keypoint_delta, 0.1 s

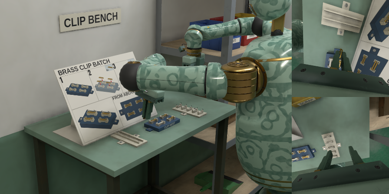R 215 530 1724, 1 100 1, 67 -1 74, 52. L 4 592 1459, -13 99 1, -73 -11 68, 8. Base. Camera 661, 0 33 94, 100 0 0

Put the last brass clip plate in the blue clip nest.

R500500500 L544503518492498499485499505 B500500500
